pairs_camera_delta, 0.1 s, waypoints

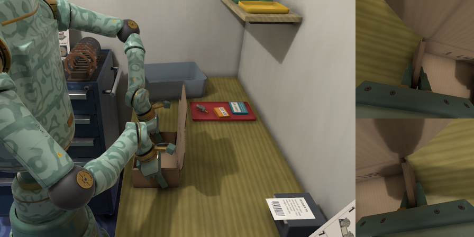R -47 212 966, 37 78 50, 5 52 -85, 9. L -63 91 1136, 39 79 47, 4 49 -87, 14. Base. Camera 1507, 3 -85 -52

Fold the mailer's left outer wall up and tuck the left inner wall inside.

R: position x=-1 y=+5 z=+1 rotation rx=+1.1 ry=+0.3 rz=-1.7 grip=-9 | L: position x=+1 y=+1 z=+6 rotation rx=+1.7 ry=-0.6 rz=+0.3 grip=-8 | base forward=+0 left=+0 turn_left=+0.0
